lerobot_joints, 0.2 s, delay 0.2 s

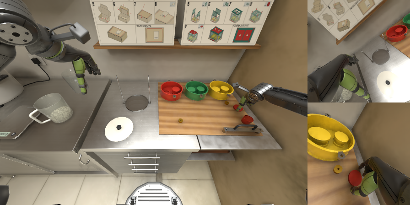R joints 96 62 -121 70 64 -47 69, 565 -554 32, 1 -1 -100, 73 -68 1, 41, tips 15 8 124, 15 85 125, 6 43 74, -10 40 66, -21 39 60. L joints 96 57 -57 120 78 -103 57, 432 228 317, 0 0 -100, -100 0 0, 96, tips 15 12 123, 21 -106 124, 4 -106 125, -13 -107 122, -28 -104 102. Torso joints 441. Base. Head 0 46. Camera 104 -1 541, 70 0 -72, 0 -100 0
{"right_j1.pos": 96.0, "right_j2.pos": 62.4, "right_j3.pos": -120.7, "right_j4.pos": 69.8, "right_j5.pos": 64.1, "right_j6.pos": -46.5, "right_j7.pos": 68.7, "right_grip.pos": 43, "right_thumb_x.pos": 15.0, "right_thumb_y.pos": 8.3, "right_thumb_z.pos": 124.4, "right_index_x.pos": 15.0, "right_index_y.pos": 85.4, "right_index_z.pos": 125.4, "right_middle_x.pos": 6.4, "right_middle_y.pos": 43.4, "right_middle_z.pos": 73.9, "right_ring_x.pos": -10.0, "right_ring_y.pos": 40.1, "right_ring_z.pos": 66.1, "right_little_x.pos": -21.2, "right_little_y.pos": 38.8, "right_little_z.pos": 59.9, "left_j1.pos": 96.0, "left_j2.pos": 56.6, "left_j3.pos": -57.4, "left_j4.pos": 120.1, "left_j5.pos": 78.2, "left_j6.pos": -103.2, "left_j7.pos": 57.4, "left_grip.pos": 100, "left_thumb_x.pos": 15.0, "left_thumb_y.pos": 12.0, "left_thumb_z.pos": 123.1, "left_index_x.pos": 21.1, "left_index_y.pos": -105.6, "left_index_z.pos": 124.2, "left_middle_x.pos": 4.0, "left_middle_y.pos": -106.2, "left_middle_z.pos": 125.3, "left_ring_x.pos": -12.5, "left_ring_y.pos": -106.9, "left_ring_z.pos": 121.5, "left_little_x.pos": -28.1, "left_little_y.pos": -104.4, "left_little_z.pos": 102.2, "t1.pos": 440.9, "forward.pos": 0.0, "left.pos": 0.0, "turn_left.pos": 0.0, "pan.pos": 0.0, "tilt.pos": 45.8}

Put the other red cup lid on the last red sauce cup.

{"right_j1.pos": 94.2, "right_j2.pos": 61.8, "right_j3.pos": -120.6, "right_j4.pos": 68.8, "right_j5.pos": 63.5, "right_j6.pos": -45.1, "right_j7.pos": 69.7, "right_grip.pos": 43, "right_thumb_x.pos": 15.1, "right_thumb_y.pos": 8.6, "right_thumb_z.pos": 124.4, "right_index_x.pos": 15.1, "right_index_y.pos": 85.8, "right_index_z.pos": 125.4, "right_middle_x.pos": 6.5, "right_middle_y.pos": 43.4, "right_middle_z.pos": 74.1, "right_ring_x.pos": -10.0, "right_ring_y.pos": 40.1, "right_ring_z.pos": 66.2, "right_little_x.pos": -20.9, "right_little_y.pos": 38.8, "right_little_z.pos": 59.9, "left_j1.pos": 96.0, "left_j2.pos": 56.5, "left_j3.pos": -57.4, "left_j4.pos": 120.1, "left_j5.pos": 78.2, "left_j6.pos": -103.2, "left_j7.pos": 57.4, "left_grip.pos": 100, "left_thumb_x.pos": 15.0, "left_thumb_y.pos": 12.0, "left_thumb_z.pos": 123.1, "left_index_x.pos": 21.1, "left_index_y.pos": -105.6, "left_index_z.pos": 124.2, "left_middle_x.pos": 4.0, "left_middle_y.pos": -106.2, "left_middle_z.pos": 125.3, "left_ring_x.pos": -12.6, "left_ring_y.pos": -106.9, "left_ring_z.pos": 121.5, "left_little_x.pos": -28.2, "left_little_y.pos": -104.3, "left_little_z.pos": 102.2, "t1.pos": 441.0, "forward.pos": 0.0, "left.pos": -0.1, "turn_left.pos": 0.0, "pan.pos": 0.0, "tilt.pos": 45.8}
